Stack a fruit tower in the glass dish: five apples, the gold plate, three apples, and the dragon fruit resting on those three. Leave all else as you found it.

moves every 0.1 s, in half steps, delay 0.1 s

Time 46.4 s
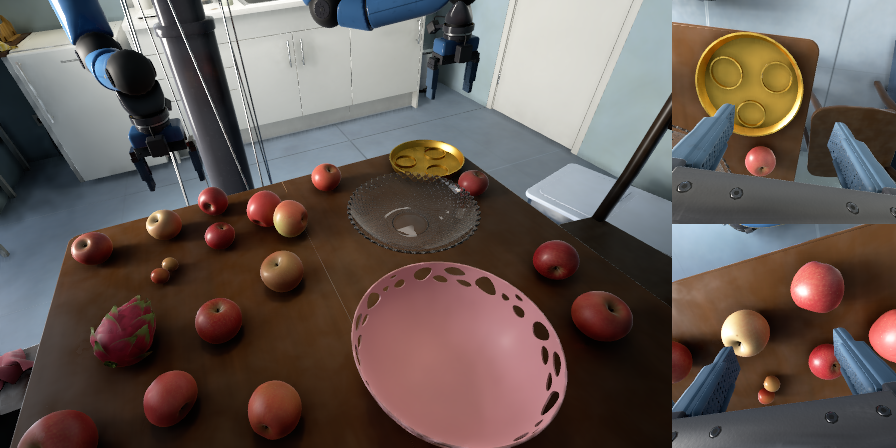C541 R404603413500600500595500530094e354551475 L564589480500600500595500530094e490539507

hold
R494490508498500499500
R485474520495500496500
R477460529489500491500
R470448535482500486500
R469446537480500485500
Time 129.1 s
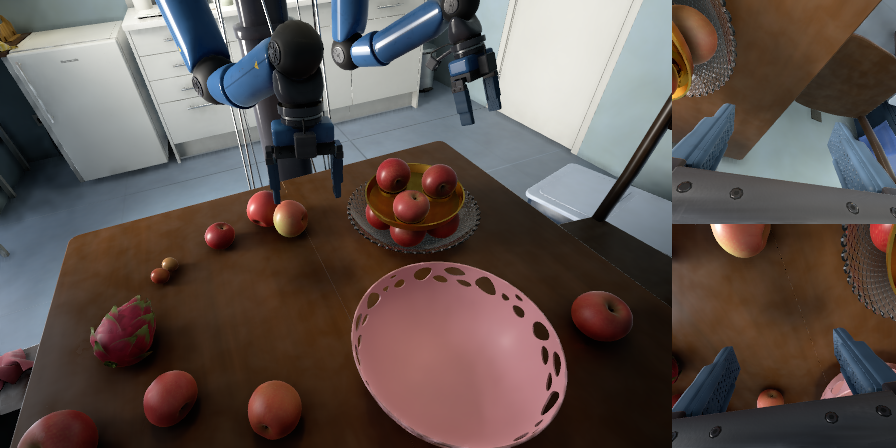C541 R476591375496599483598507517094e429560442 L574588441527590467577500564094e502566507

R404502459491506505500
R402502459491506505500
R403504457491506505500
R405506458491508505500
R405506458491508505500
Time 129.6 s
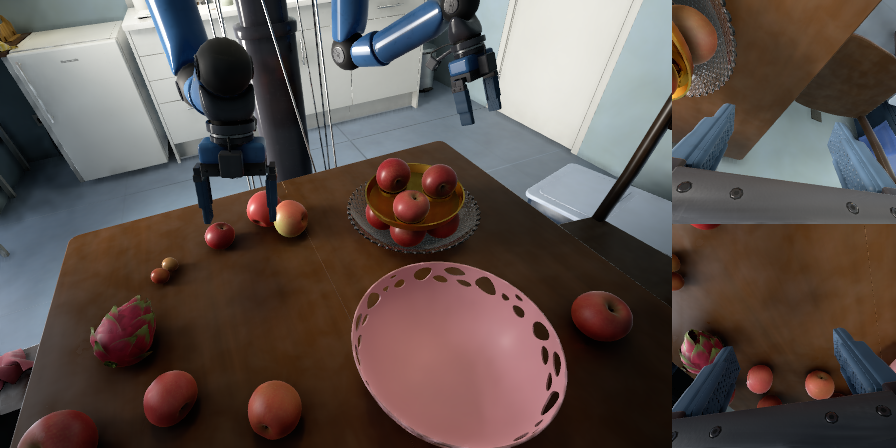C541 R449592363491597476599512511094e419563444 L574588441527590467577500564094e502566507

R403508457491506505500
R403512457491506505500
R406516456491508505500
R410522455491508505500
R413530454492506503500
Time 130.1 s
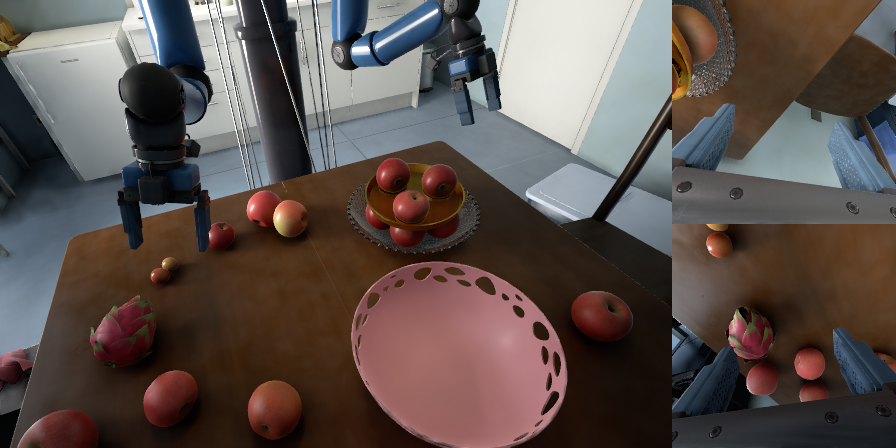C541 R422595351485594470599516503094e413563444 L574588441527590467577500564094e502566507

R428538459494504504500
R453544467
R477538477
R493520491
R501504498
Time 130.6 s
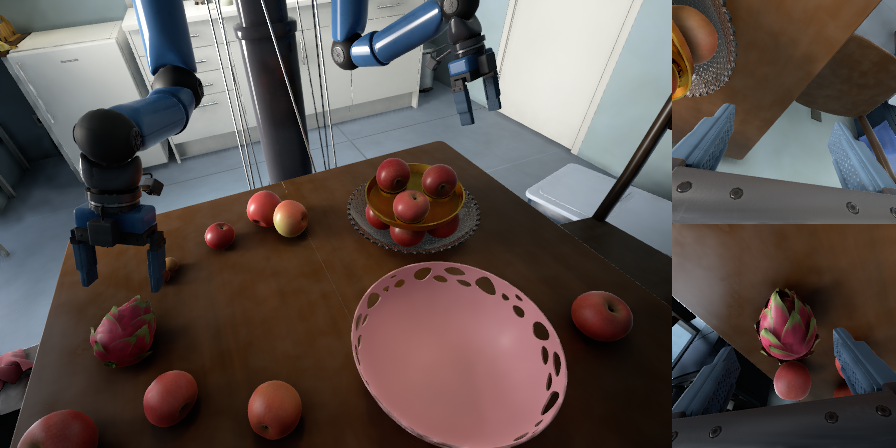C541 R405605342482592466598519499094e409562440 L574588441527590467576500564094e502566507

hold
hold
hold
R497526486500504500500
R497552471500508500500
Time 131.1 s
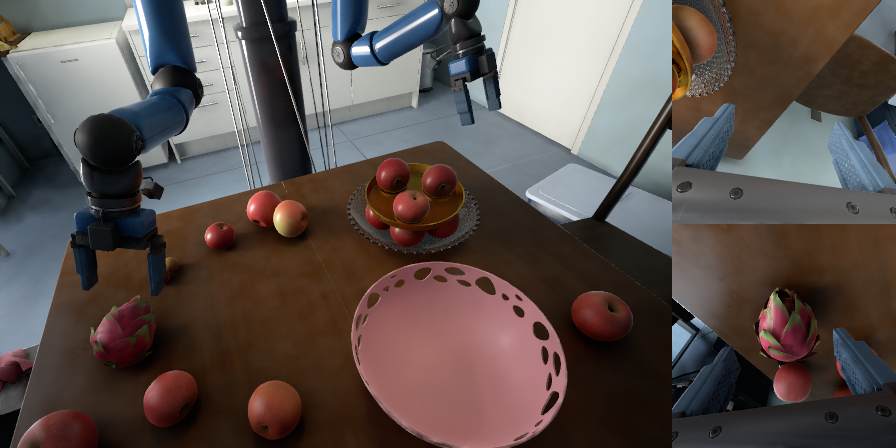C541 R405606341482592466598519499094e409562440 L574588441527590467576500564094e502566507

R494558467500508500500
R494554474500506500500
R494540482
R496526490
R494520493
